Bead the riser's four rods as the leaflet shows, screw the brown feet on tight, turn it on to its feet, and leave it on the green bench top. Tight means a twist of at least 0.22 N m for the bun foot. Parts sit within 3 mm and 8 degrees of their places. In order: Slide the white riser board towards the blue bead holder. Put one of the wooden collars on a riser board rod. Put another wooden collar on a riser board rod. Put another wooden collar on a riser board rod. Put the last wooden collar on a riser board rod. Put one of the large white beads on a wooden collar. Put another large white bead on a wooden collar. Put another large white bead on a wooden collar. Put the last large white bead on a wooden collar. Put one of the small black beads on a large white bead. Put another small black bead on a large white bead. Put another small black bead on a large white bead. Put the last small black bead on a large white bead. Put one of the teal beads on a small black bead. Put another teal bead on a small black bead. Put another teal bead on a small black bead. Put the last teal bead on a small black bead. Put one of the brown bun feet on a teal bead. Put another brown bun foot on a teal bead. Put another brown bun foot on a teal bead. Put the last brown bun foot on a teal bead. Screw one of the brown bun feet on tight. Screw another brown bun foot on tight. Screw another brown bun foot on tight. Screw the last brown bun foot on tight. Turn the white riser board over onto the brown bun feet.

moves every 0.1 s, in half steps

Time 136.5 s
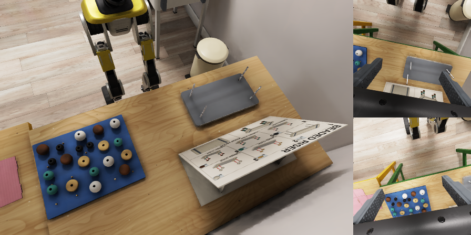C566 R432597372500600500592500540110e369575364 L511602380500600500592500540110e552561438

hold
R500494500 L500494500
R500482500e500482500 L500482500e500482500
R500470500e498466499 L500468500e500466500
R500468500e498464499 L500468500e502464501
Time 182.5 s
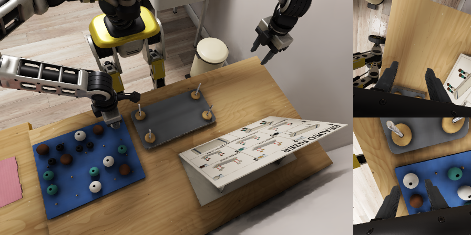C566 R460673319500600500542500409048e393591317 L586644376500600500547500412052e591602447

hold
R500500500
hold
hold
R500508500
R498520500
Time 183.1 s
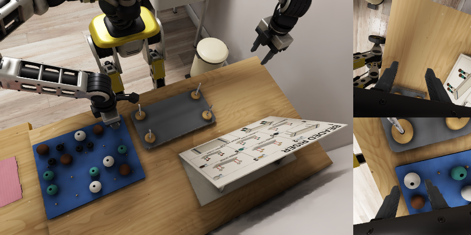C566 R459675319500600500542500409048e392592317 L586645377500600500547500412052e591602447

R498534500
R500542500
R500536498
R500524500
R500512500
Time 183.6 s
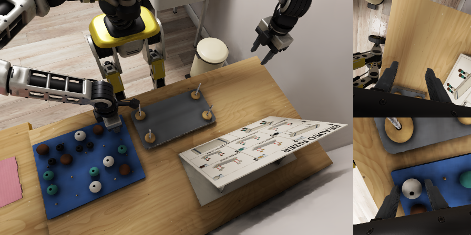C566 R459684319500600501542500409048e394596315 L586644376500600500547500412052e591602447

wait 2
R500498500500500500482
hold
R500500500
hold
R500500500500500500494
hold
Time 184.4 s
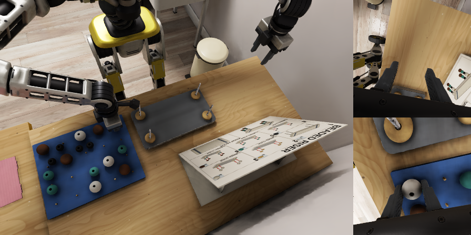C566 R459684319500600500542500409035e394596315 L586645376500600500547500412052e591602447

hold
R500480500
R502458500
R507430504
R516412510e501454506
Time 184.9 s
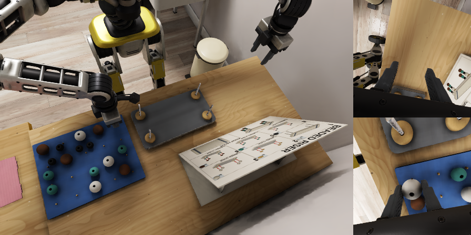C566 R460672319501600500542500409035e393593316 L586644376500600500547500412052e591602447

R535412518
R554420525
R565428530
R571436531
R579450535500498500500
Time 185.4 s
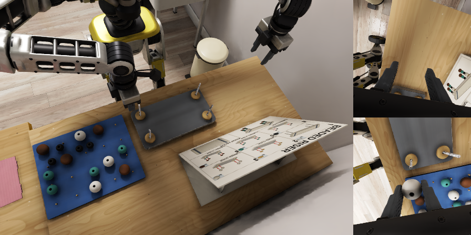C566 R476652327500600500542500409035e405581315 L586644377500600500547500412052e591602447

R586464540e592470501
R591480541
R593494542
R591506543
R591512543
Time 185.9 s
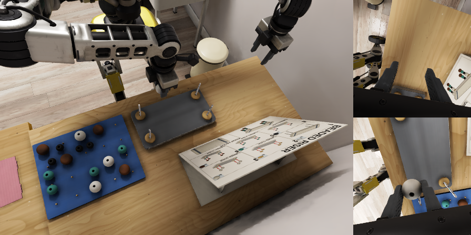C566 R501649339499600500543501410035e432578317 L586645376500600500547500412052e591602447

R593514542
R593516542
R591516541
R588514539e583514544
R569510531
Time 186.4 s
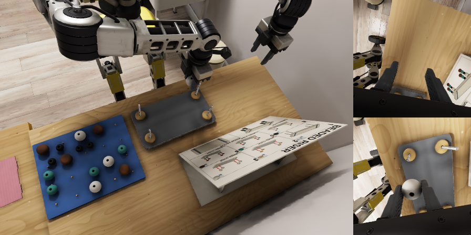C566 R526653350499600500543501410035e458582326 L586645376500600500547500412052e591602447

R547508522
R523504509
hold
R500500498
hold
R502500500
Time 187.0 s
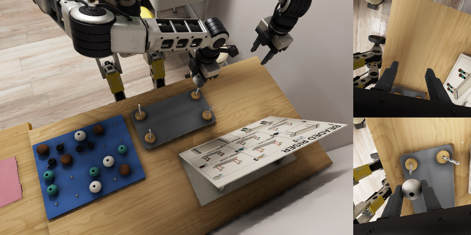C566 R531654352500600500543500410035e463584330 L586644376500600500547500412052e591602447

R513504505
R523510509
R519518508
R509526504
R504538501
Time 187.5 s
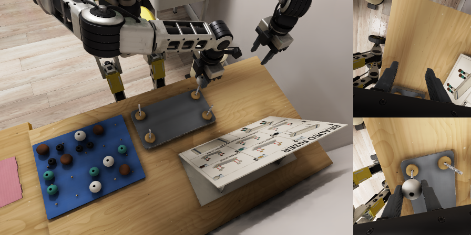C566 R535657353500600500543500410035e467587333 L586645377500600500547500412052e591602447

R502550500
R500568500
R500580498
R500568500
R500546500
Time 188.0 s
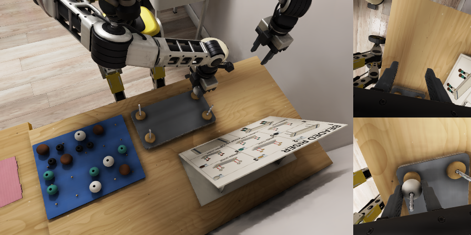C566 R535675353500600500543500410035e470596333 L586645376500600500547500412052e591602447

R500522500
hold
hold
R500500500500500500514
hold
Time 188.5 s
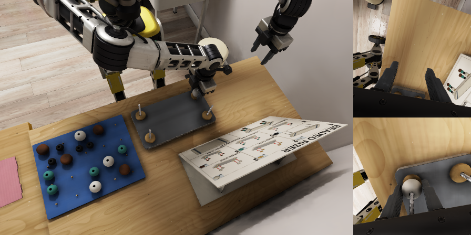C566 R535678353500600500543500410049e470598333 L586645376500600500547500412052e591602447

hold
R500498500
R500496500
R498478500
R493460494
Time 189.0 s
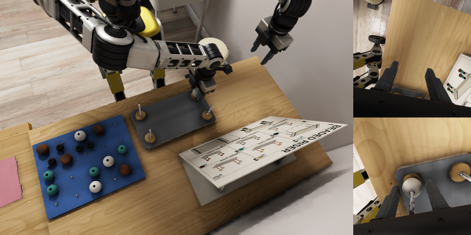C566 R535676353500600500543500410049e470597333 L586645376500600500547500412052e591602447

R473450474
R450448455
R435452441
R428458436
R426460432
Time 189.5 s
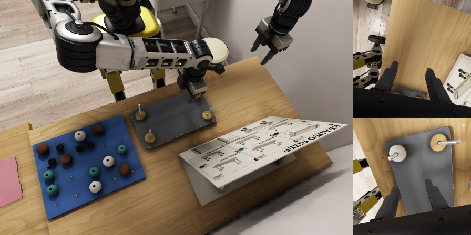C566 R521663341500600500543500410049e454587322 L586645376500600500547500412052e591602447

R426460432e417466468
R424460433500500502500
R424460433
R423470429
R423482429
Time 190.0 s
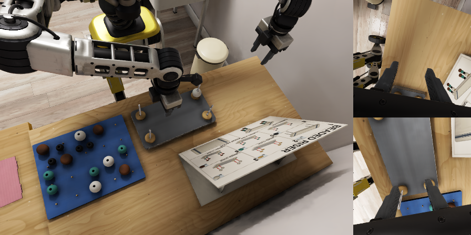C566 R500652322500600500543500410049e430581315 L586645377500600500547500412052e591602447

R421498428
R421516428
R424534431
R428546434e443522498
R430550434e447522501
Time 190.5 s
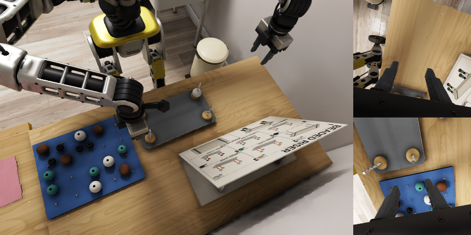C566 R479658303500600500543500410049e410585314 L586645376500600500547500412052e591602447

R429552436e451528502
R429554436e454532503
R433552439e460530504
R447542450e475522503
R462528466498502500500
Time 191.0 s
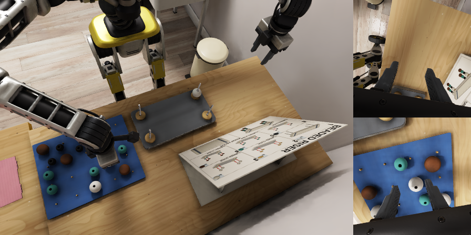C566 R461672286500600500543500410049e399593314 L586644376500600500547500412052e591602447

R481514482
R493504494
hold
hold
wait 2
R502508500
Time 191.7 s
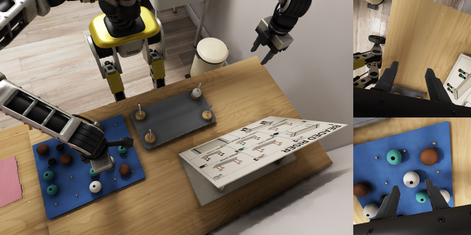C566 R458673284500600499542499409049e397594315 L586644376500600500547500412052e591602447

R502520500
R500534502
R500544502
R500538500
R500524500
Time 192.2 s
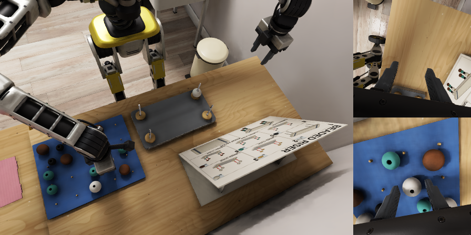C566 R458682284500600500542500409049e399598314 L586645376500600500547500412052e591602447

R502512500
hold
hold
R498498500502500500481
hold
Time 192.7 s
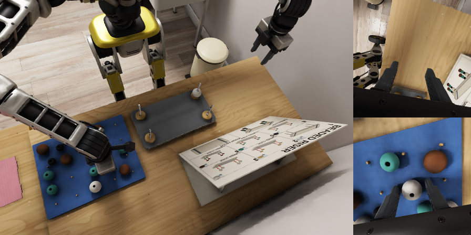C566 R458684284500600500542500409044e400599314 L586645376500600500547500412052e591602447

R500500500500500500500
hold
hold
hold
R500480500
R502458502
